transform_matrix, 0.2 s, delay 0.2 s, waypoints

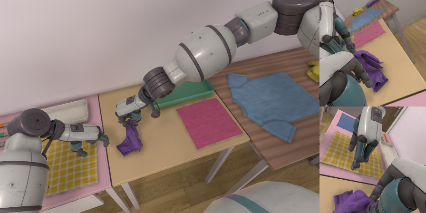R 584 280 137, -1 0 -100, 42 91 0, 0, tips 21 51 154, 25 74 155, 9 56 79. L 541 443 109, 0 -1 -100, -16 99 -1, 42, tips 21 -15 153, 22 -101 155, 9 -54 93. Base. Camera 156 299 751, 60 -20 -77, -33 -95 -1
right matrix: -0.908 0.418 -0.005 0.584 0.418 0.908 -0.002 0.280 0.004 -0.004 -1.000 0.137; gripper: 0.000; thumb: 0.021 0.051 0.154; index: 0.025 0.074 0.155; middle: 0.009 0.056 0.079
left matrix: -0.988 -0.155 -0.001 0.541 -0.155 0.988 -0.012 0.443 0.003 -0.012 -1.000 0.109; gripper: 0.042; thumb: 0.021 -0.015 0.153; index: 0.022 -0.101 0.155; middle: 0.009 -0.054 0.093
base: 0.000 0.000 0.000

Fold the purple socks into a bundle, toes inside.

right matrix: -0.912 0.411 -0.003 0.573 0.411 0.912 0.008 0.256 0.006 0.006 -1.000 0.094; thumb: 0.024 0.068 0.147; index: 0.027 0.057 0.149
left matrix: -0.988 -0.155 -0.001 0.542 -0.155 0.988 -0.012 0.444 0.003 -0.012 -1.000 0.109
